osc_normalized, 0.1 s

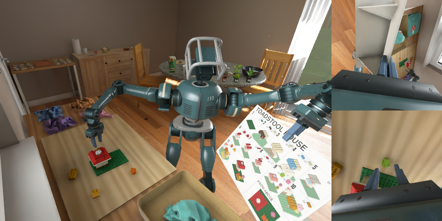R 276 -596 83, -1 0 -100, -97 23 1, 42. L 542 279 430, 13 -48 -87, 24 -83 50, 3. Base. Camera 1102 -117 828, -86 -7 -50, -10 99 3

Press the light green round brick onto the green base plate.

[-0.001, 0.000, -0.025, 0.000, 0.000, 0.000, 0.24, 0.000, 0.000, 0.000, 0.000, 0.000, 0.000, 1.00, 0.000, 0.000, 0.000]
